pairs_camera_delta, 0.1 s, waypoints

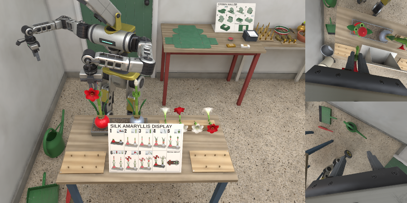R -859 -331 1758, -3 73 68, -64 -54 55, 64. L -321 -65 1291, -5 73 68, 100 2 6, 11. Base. Camera 1254, 3 -73 -68

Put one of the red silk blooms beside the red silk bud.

R: position x=+0 y=+0 z=+0 | L: position x=+0 y=-1 z=+0 rotation rx=+0.0 ry=-0.1 rz=+0.0 grip=-11 | base forward=+0 left=+0 turn_left=+0.0
